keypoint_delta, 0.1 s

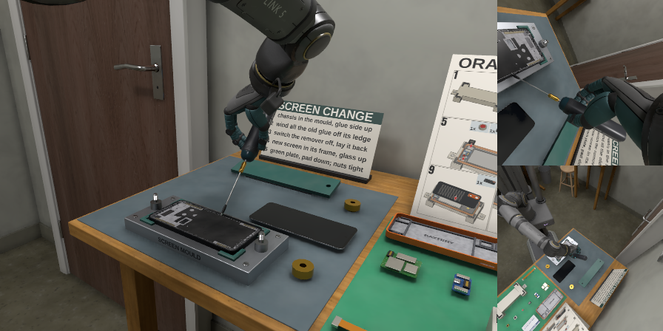R 8 167 566, 21 92 31, -83 0 55, 21, tips 11 22 104, 19 55 105, 5 55 105. Base. Camera 286, 1 34 94, 100 -2 0

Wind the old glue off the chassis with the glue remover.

R497500501488499510513499493t502517495i500494499m499492497 B500500500
